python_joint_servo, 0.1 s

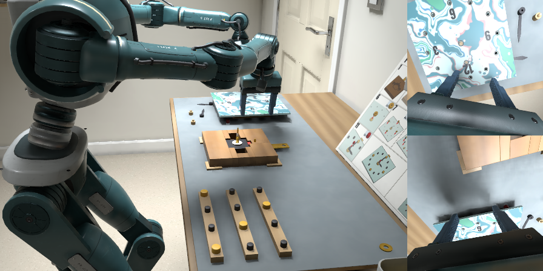R joints 78 -16 -85 46 -97 77 -30, 493 176 57, -1 21 -98, -100 -1 0, 75. L joints 73 66 -77 85 -86 84 81, 479 388 73, -1 -19 -98, -89 45 -8, 68. Torso joints 378. Base. Camera 218 -958 498, 9 91 -41, 99 -10 0
right.servo_j([1.370, -0.287, -1.490, 0.797, -1.697, 1.350, -0.519])
right.gripper.move(0.075)
left.servo_j([1.281, 1.150, -1.351, 1.485, -1.503, 1.461, 1.406])
left.gripper.move(0.068)
torso.move(0.378)
base.move(0.000, 0.000, 0.000)

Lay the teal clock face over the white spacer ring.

right.servo_j([1.370, -0.287, -1.490, 0.796, -1.697, 1.351, -0.519])
right.gripper.move(0.070)
left.servo_j([1.303, 1.158, -1.403, 1.374, -1.465, 1.433, 1.648])
